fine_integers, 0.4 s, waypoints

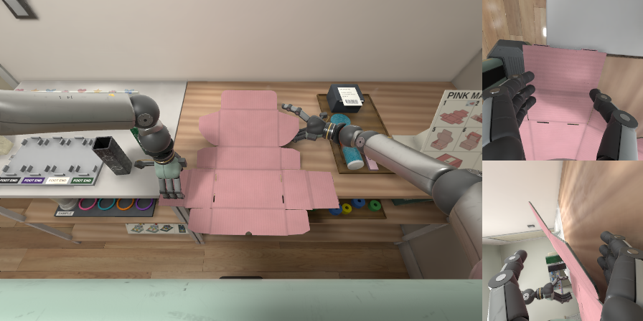R 719 -173 949, 49 85 -20, -10 -18 -98, 119, tips 0 -69 145, 23 67 146, 0 67 147, -23 67 146. L 483 217 905, 0 -1 -100, 100 0 0, 89, tips 0 54 145, 23 -52 147, 0 -53 147, -23 -53 147. Base. Head 0 56. Camera 128 1 1563, 56 0 -83, 0 -100 0
71946,-17347,94934,-17320,4576,-3764,11879,0,-6902,14503,2303,6685,14646,0,6748,14659,-2303,6677,14637,48283,21743,90467,22222,22167,-71,8897,0,5395,14521,2303,-5244,14693,0,-5272,14688,-2303,-5258,14676,0,0,0,7,9764

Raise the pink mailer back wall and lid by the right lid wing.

71784,-17371,95765,-17267,4434,-3614,11734,0,-6888,14512,2303,6585,14646,0,6648,14659,-2303,6655,14630,48314,24051,87052,22243,22185,-43,8904,0,5402,14518,2303,-5246,14674,0,-5252,14668,-2303,-5244,14665,8,-4,-2,10,9762
